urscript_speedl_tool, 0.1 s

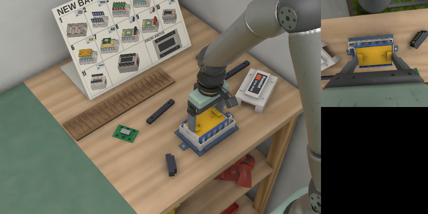R 129 996 831, 0 100 0, -77 0 -63, 99. Base. Camera 1065, 0 75 66, 100 0 0

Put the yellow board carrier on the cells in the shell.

speedl(in_tool([0.000, 0.000, 0.000, 0.00, 0.00, 0.00]), a=5)
rq_move(0)
set_base([0.000, 0.000, 0.00])
